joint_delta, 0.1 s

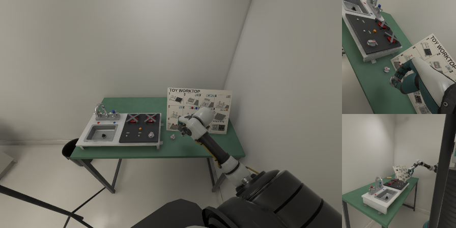R joints -1 31 117 25 -76 14, 437 -344 956, 0 0 -100, 100 0 0, 7, tips 16 36 124, 23 59 125, 7 58 125, -10 42 56, -22 41 51. Torso joints 445. Base. Head -30 44. Camera 62 -46 1551, 62 -36 -70, -50 -87 0

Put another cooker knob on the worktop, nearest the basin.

R499502500502501501493t501511496i499495498m499493497r500500500l501500500 B500499502 E501500
